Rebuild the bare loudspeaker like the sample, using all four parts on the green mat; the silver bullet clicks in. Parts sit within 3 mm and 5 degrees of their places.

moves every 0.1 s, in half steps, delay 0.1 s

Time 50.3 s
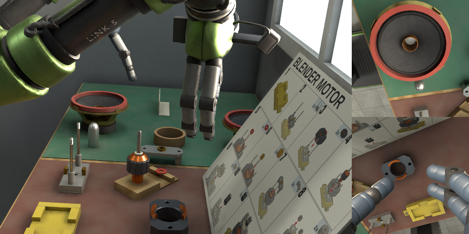C520 R513553399504600503476504403036t500473645i512526647m488526647e432542382 L462570516502600501596498473126t500578644i512424645m488423645e378566497

R457522594503472492500 L516472566517532489500
R452524610502464489500 L518474574519538486500
R449528617502458489500 L518476574520540487500
R448528619503456488500 L517480573522540485500
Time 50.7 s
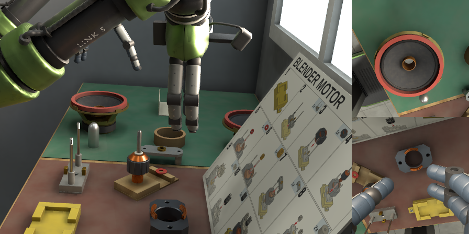C520 R507557413508600504491505401036t500473645i512526647m488526647e428546387 L465567525508599508590496457126t500578644i512424645m488423645e381565499

R447526616505454489500 L518484571522540485500
R449522615505454489500 L518490571520540484500
R451518611505454489500 L518492574520542484500
R450514608506454487500 L518498574520542484500
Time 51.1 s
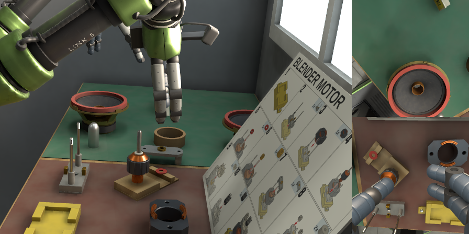C520 R500561432513599509516506402036t500473645i512526647m488526647e422549393 L468565537519597516578495438126t500578644i512424645m488423645e385564503

R448512607506454487500 L519502577522542485500
R445510605506452487500 L520510578522540485500
R442512603505454489500 L519516577519536486500
R440516602505454489500 L517520569515528488500
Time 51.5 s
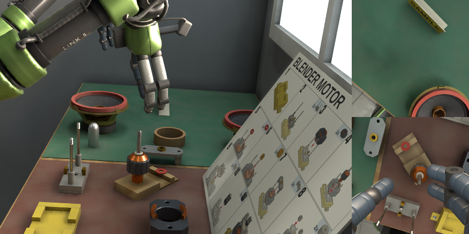C520 R492563449517597515541507409036t500473645i512526647m488526647e418551399 L472566550531593521562498421126t500578644i512424645m488423645e387563507

R438522601505454489500 L513522557510520492500
R437526600503452488500 L509518537
R432532599503452488500
R426540597505454489500
